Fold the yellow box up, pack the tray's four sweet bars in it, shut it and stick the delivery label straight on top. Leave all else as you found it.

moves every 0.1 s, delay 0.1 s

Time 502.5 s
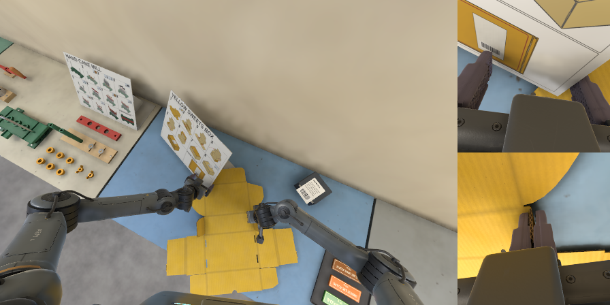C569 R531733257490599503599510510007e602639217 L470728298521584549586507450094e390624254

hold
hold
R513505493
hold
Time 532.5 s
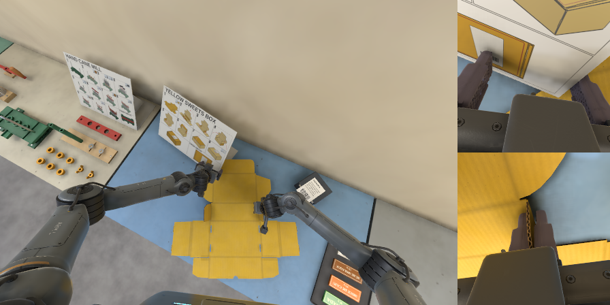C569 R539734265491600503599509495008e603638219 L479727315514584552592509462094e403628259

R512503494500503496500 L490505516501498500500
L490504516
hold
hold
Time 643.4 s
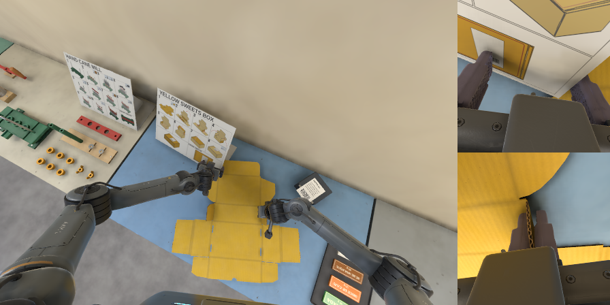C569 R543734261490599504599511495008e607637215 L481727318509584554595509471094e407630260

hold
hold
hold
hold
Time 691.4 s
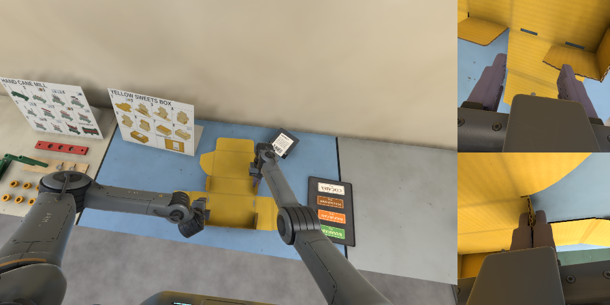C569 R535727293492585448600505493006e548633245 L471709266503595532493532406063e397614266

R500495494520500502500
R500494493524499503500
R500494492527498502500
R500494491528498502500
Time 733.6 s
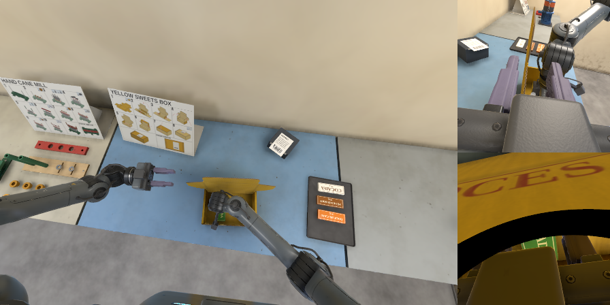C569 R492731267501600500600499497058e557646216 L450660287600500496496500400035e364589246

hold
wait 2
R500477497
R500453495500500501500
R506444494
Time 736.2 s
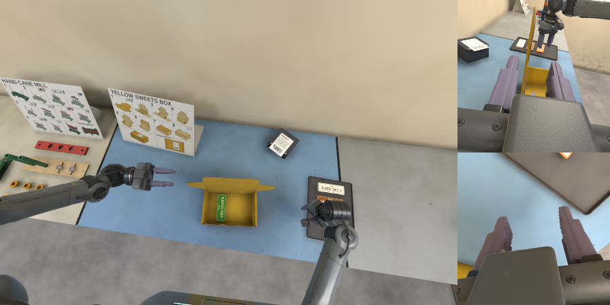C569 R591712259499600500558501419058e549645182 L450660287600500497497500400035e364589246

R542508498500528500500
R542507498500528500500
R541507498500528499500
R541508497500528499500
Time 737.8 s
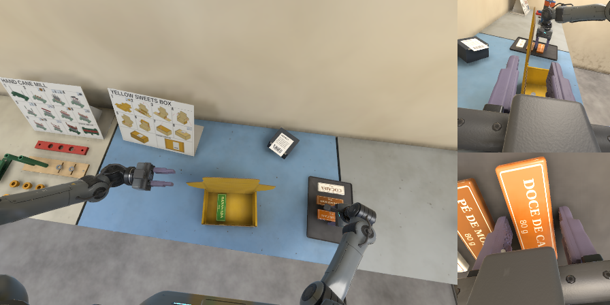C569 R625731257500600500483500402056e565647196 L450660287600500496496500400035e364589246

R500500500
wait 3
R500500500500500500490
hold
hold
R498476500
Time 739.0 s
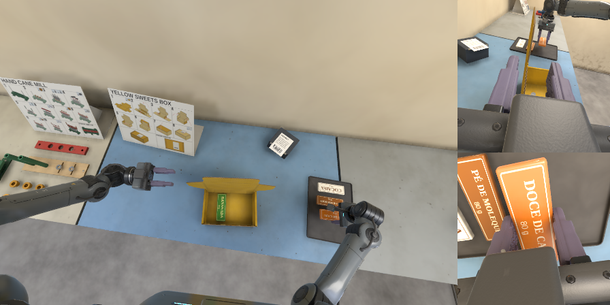C569 R620716258500600501491501400044e558648195 L450660287600500496496500400035e364589246

R462492501500472501500
R459493502500470501500
R457493502500471500500
R457493502500471500500
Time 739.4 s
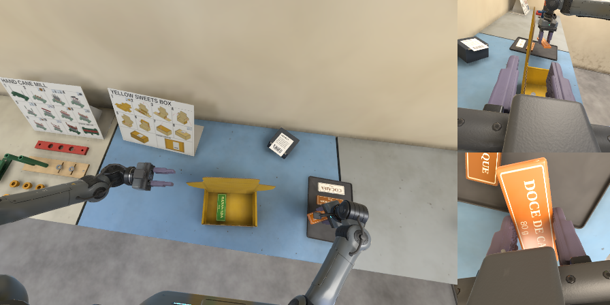C569 R603713258500600500533500405044e552647188 L450660287600500496496500400035e364589246

R457493502500471501500
R457493502500471501500
R457493502500471500500
R458493502500470500500
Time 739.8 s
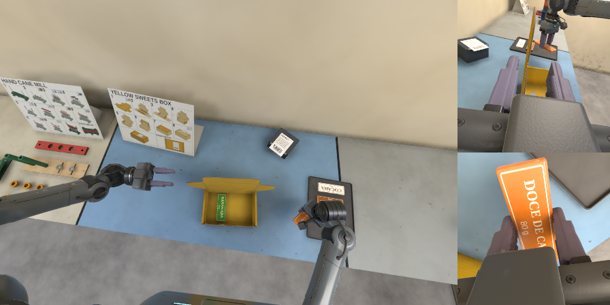C569 R584709258500600500570500429044e549645180 L450660287600500496496500400035e364589246

R458494502500470501500
R462495502500471501500
R467495502500471500500
R469495502500472500500e502501503
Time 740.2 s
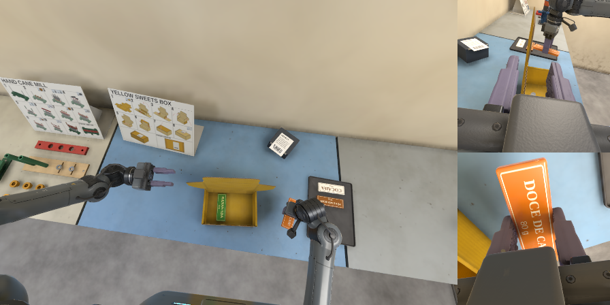C569 R566707259500600500595500468044e552644174 L450660287600500496496500400035e364589246

R465496502500475501500
R452496504500485501500
R440497505
R435499505
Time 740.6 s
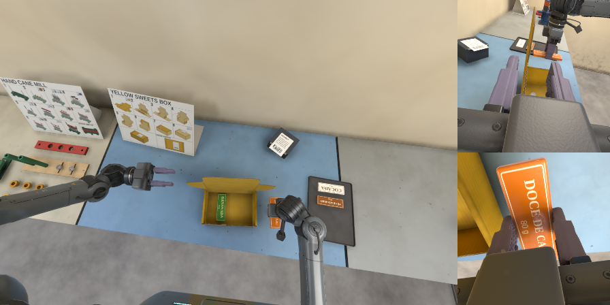C569 R547705260500600500600500497044e555644175 L450660287600500496496500400035e364589246

R433501506
R434504511
R440506515
R464504511500500500500
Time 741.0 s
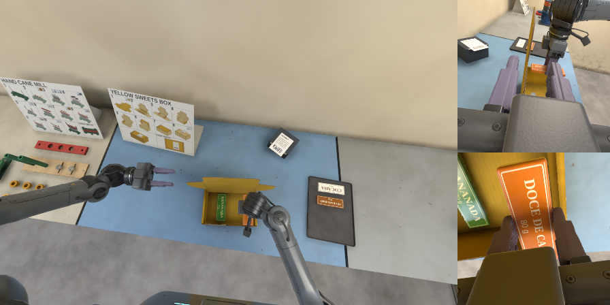C569 R519706263501600500600499497044e561647186 L450660287600500496496500400035e364589246

R488501504
hold
hold
hold
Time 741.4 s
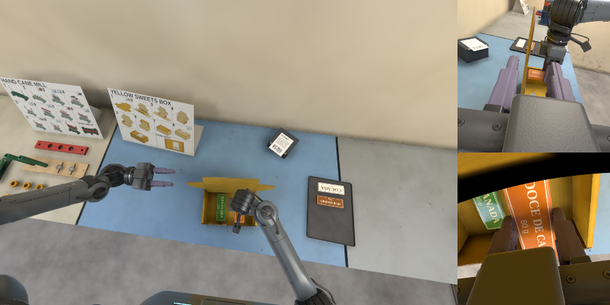C569 R513707265501600500600499497044e560647193 L450660287600500496496500400035e364589246

hold
R499517503
R498534505
R500541504
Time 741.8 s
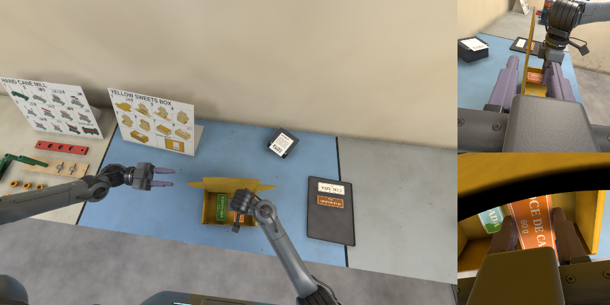C569 R512710266500600500600500497044e561647194 L450660287600500496496500400035e364589246

R500540501e518498524
R501535500
R502528501500500501514
R500516500
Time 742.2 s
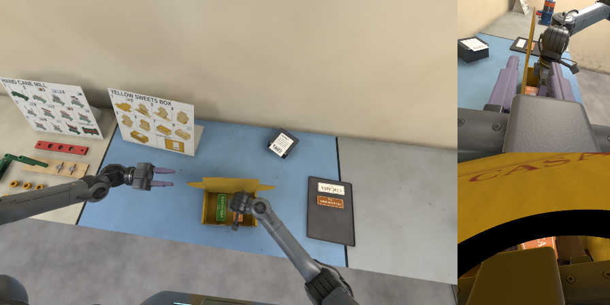C569 R512728267501600500600499497044e569647205 L450660287600500497497500400035e364589246

R500505500
hold
hold
hold
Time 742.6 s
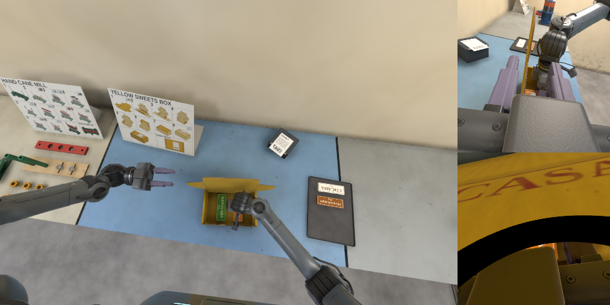C569 R512731267500600500600500497058e569647206 L450660287600500496496500400035e364589246

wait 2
R499475497
R500450495
R509443493
R522448493
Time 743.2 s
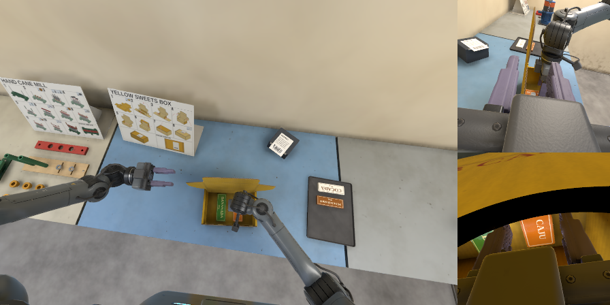C569 R512720265500600500600500497058e567647200 L450660287600500496496500400035e364589246

R543467494
R561487494
R569497496
R569500497500501499500
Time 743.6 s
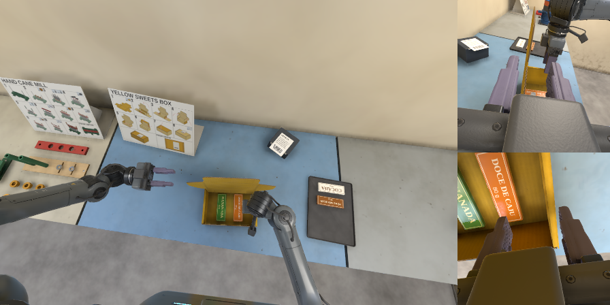C569 R530705263499600500600501497058e559646182 L450660287600500496496500400035e364589246

R564502500500505499500
R558504502500510499500
R547504503500519500500
R538504504500526500500
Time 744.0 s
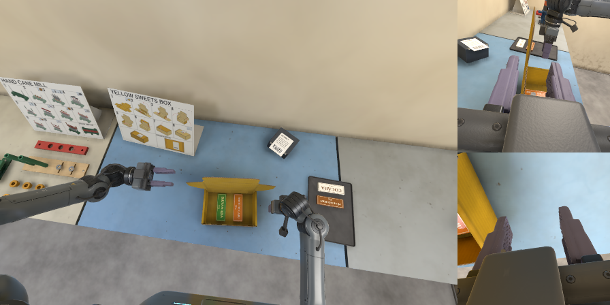C569 R557706263500600500599500490058e553645178 L450660287600500496496500400035e364589246

R535506505500530499500
R537506507500531499500
R541507508500530499500
R543508508500530500500
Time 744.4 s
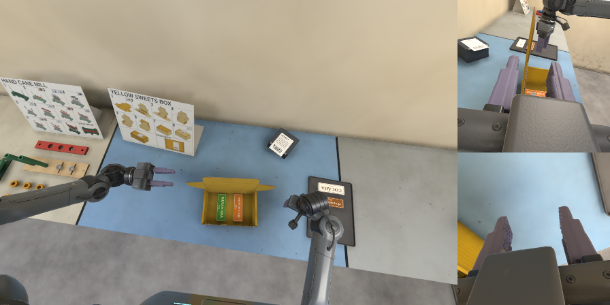C569 R574709265500600500586500449058e552645182 L450660287600500496496500400035e364589246

R546508508500530500500
R546508508500530499500
R546508508500530499500
R545508508500530499500
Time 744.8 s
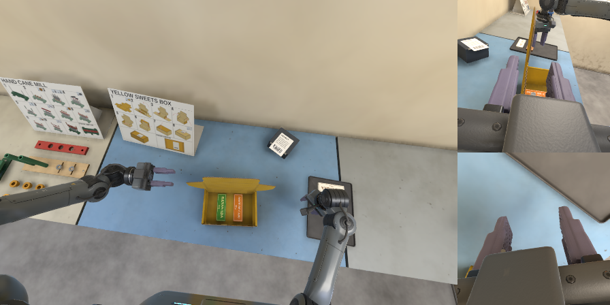C569 R594712269500600500554500416058e555647190 L450660287600500497497500400035e364589246

R545509508500530499500
R546509508500530499500
R546508508500530500500e525498523
R542507507500528500500
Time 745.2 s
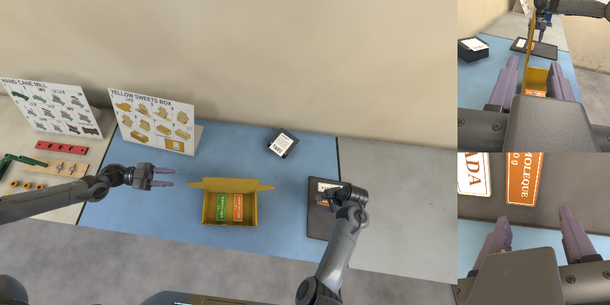C569 R614716273500600500510500401058e563648200 L450660287600500497497500400035e364589246

R526504504500517499500
hold
R499500500
hold
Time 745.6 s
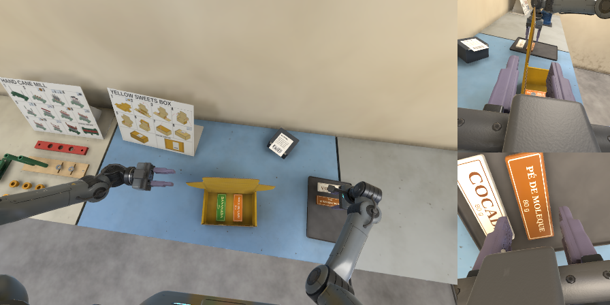C569 R626718275500600500483500401058e569647206 L450660287600500496496500400035e364589246

hold
hold
R500515500
R500529500
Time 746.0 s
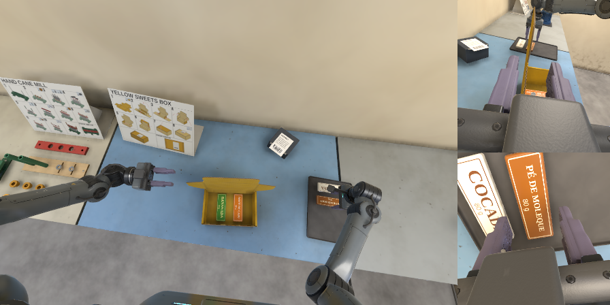C569 R625718275500600500484500401058e569647206 L450660287600500496496500400035e364589246

R499529499
R499521500501500500480
R500512500
R500505500
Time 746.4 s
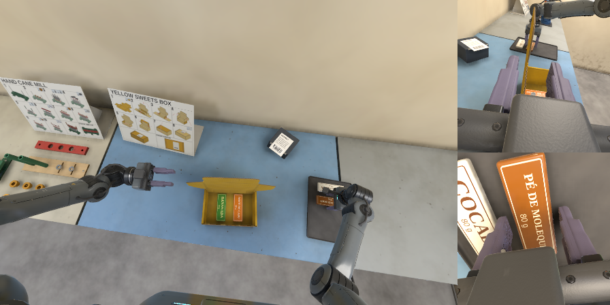C569 R625730275500600500484500401058e573646207 L450660287600500496496500400035e364589246

hold
hold
hold
hold
R497476500500500500490
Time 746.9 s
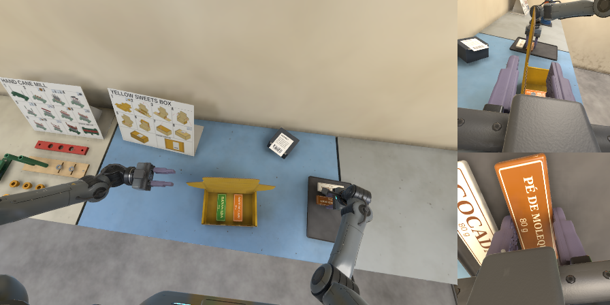C569 R625731275500600500484500401044e573646207 L450660287600500496496500400035e364589246

R494455499500498500500
R486460497500492500500
R477476495499484500500
R466487492499476500500
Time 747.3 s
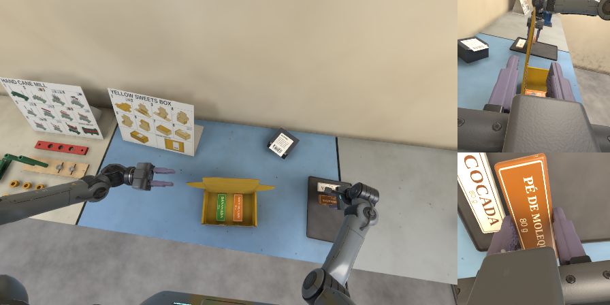C569 R621716274500600501492501400044e567647204 L450660287600500496496500400035e364589246

R460492492500472500500
R456494492500471501500
R455493492500470501500
R455493491500470500500
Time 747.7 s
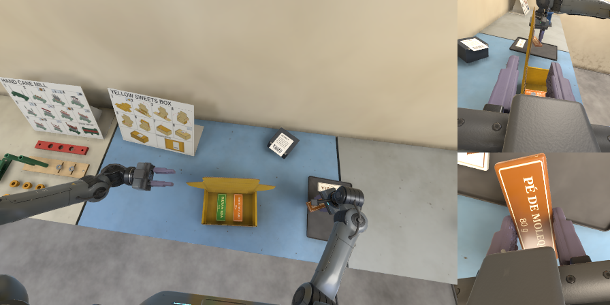C569 R603712270500600500535500406044e558648195 L450660287600500496496500400035e364589246

R456493491500470500500
R456493491500470501500
R455493492500471501500
R455493492499471500500e496497485
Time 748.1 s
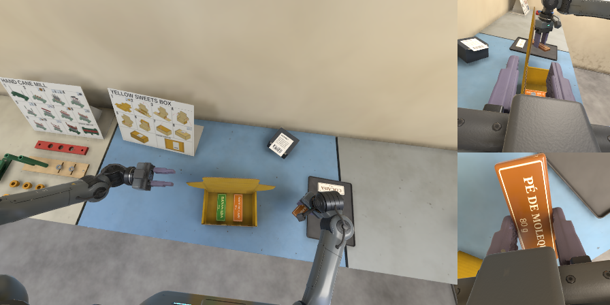C569 R586710266500600501569500428044e552646185 L450660287600500496496500400035e364589246

R457493492499470500500e499497487
R459494493500470500500e499498490
R460495493500471501500e500499492
R460495495500474501500e502499494
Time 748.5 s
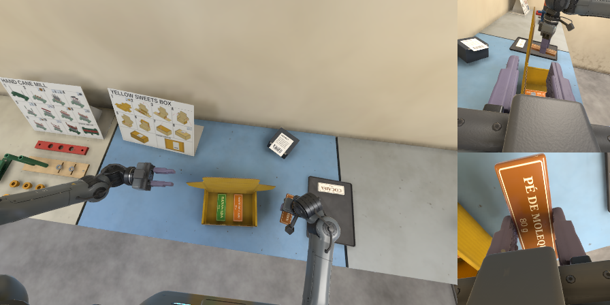C569 R564706262501600500596499471044e552645178 L450660287600500496496500400035e364589246

R455496497500479501500e507500497
R445497499500488500500e513502502
R437498500
R433499502
